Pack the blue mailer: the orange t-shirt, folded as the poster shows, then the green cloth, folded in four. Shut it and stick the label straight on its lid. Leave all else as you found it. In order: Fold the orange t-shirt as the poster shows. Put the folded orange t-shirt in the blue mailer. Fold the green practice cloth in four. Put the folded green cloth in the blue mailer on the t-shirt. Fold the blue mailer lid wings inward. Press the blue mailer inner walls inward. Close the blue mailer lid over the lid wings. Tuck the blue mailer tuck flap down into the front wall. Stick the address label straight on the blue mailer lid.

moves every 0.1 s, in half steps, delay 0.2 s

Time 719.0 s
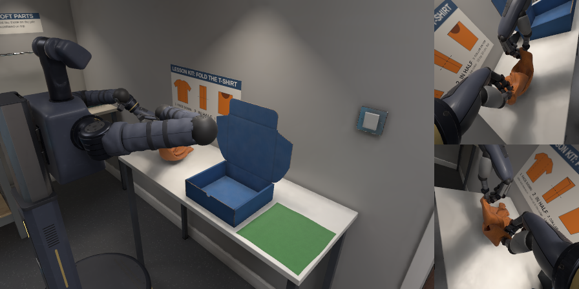C527 R445652552500600510502490600002t516543622i521560625m504559625r487554622l472556609e491594457 L420651575510599501401510498000t518454621i523441625m504444624r488446621l472444609e327623621

R480530472 L479530471
R483532475 L481532474
R486534478 L483534478
R487534482 L485534481
R489534485 L488532484
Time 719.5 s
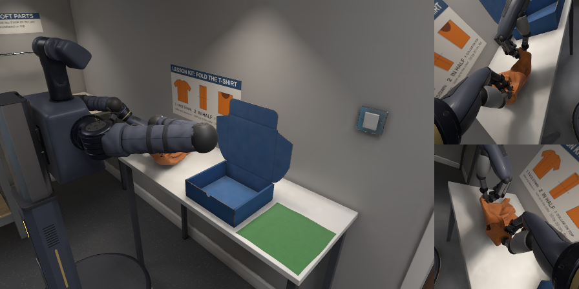C527 R440660544500600510502490600002t516543622i521560625m504559625r487554622l472556609e492601454 L414660566510599500401510498000t518454621i523441625m504444624r488446621l472444609e325629619

R492532488 L489532485
R493532490 L493532490
R495530491 L495530491
R496528496 L497528494
R497526497 L499526496
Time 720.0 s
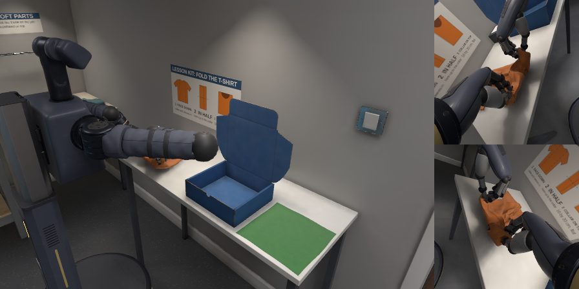C527 R437669540499600510502490600002t516543622i521560625m504559625r487554622l472556609e492607453 L411669562510600500400510498000t518454621i523441625m504444624r488446621l472444609e323635617

R499524499e500510503 L497524497
R499520499 L499520499
L500512500
R500504500
hold
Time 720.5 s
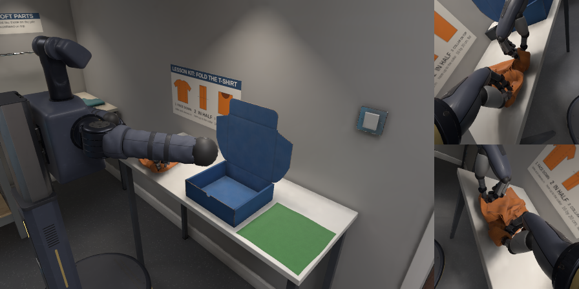C527 R437676539499600509502491600002t516543622i521560625m504559625r487554622l472556609e491611454 L411675562510600500400510498000t518454621i523441625m504444624r488446621l472444609e322638615

hold
hold
B499500500
B490500500
B476500500
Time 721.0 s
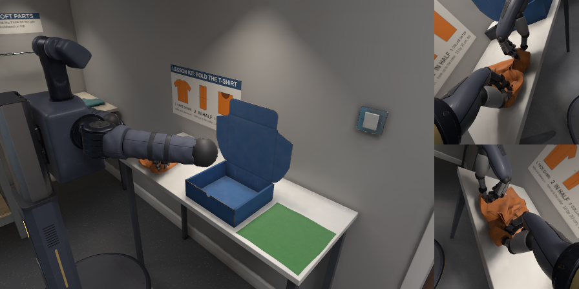C527 R437676540499600510502491600002t516543622i521560625m504559625r487554622l472556609e491611453 L411675561510600500401510498000t518454621i523441625m504444624r488446621l472444609e322638615

B462500500
R493494493 B455500500
B458500499
B469500499
B484500500
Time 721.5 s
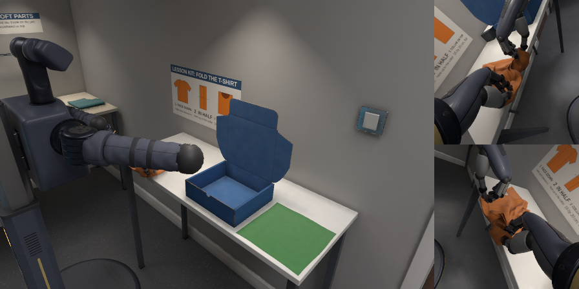C527 R423675525500600510502490599002t516543622i521560625m504559625r487554622l472556609e478611439 L397675547510599501401510499000t518454621i523441625m504444624r488446621l472444609e308638602

hold
hold
hold
hold
hold
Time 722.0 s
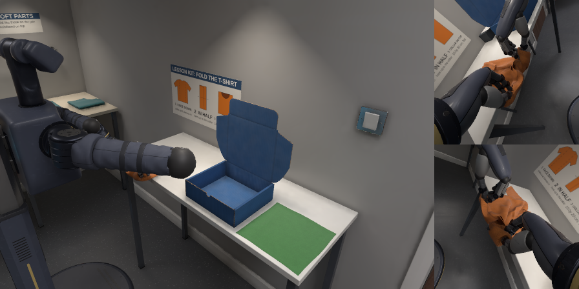C527 R421676523499600509502491600002t516543622i521560625m504559625r487554622l472556609e475611437 L395676545510600500400510498000t518454621i523441625m504444624r488446621l472444609e305638599

hold
hold
hold
hold
hold
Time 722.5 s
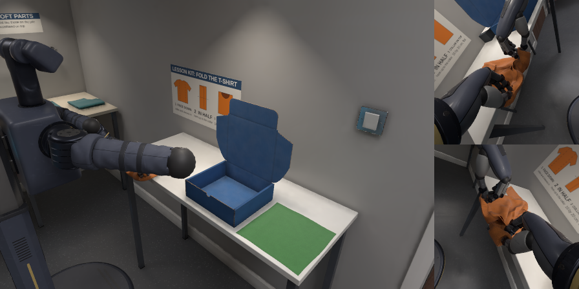C527 R421676523500600510502491600002t516543622i521560625m504559625r487554622l472556609e475611437 L394675545510600500400510498000t518454621i523441625m504444624r488446621l472444609e305638599

hold
R504500504 L504500504
R509500510 L509500510
R513498515 L513500515
R516498515 L515498516
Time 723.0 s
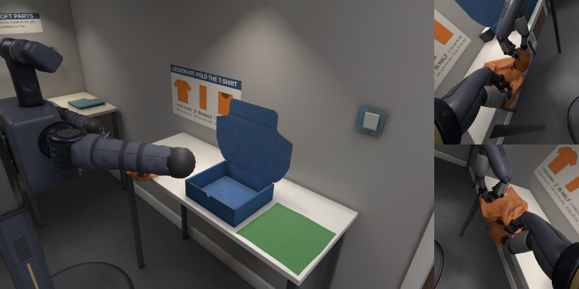C527 R422676524500600510502490600002t516543622i521560625m504559625r487554622l472556609e475610437 L395675546510600500400510499000t518454621i523441625m504444624r488446621l472444609e306637599

R518498516 L516498518
R519498518 L519498521
R520498519 L519498521
R519498521 L522500521
R519498521 L520500519
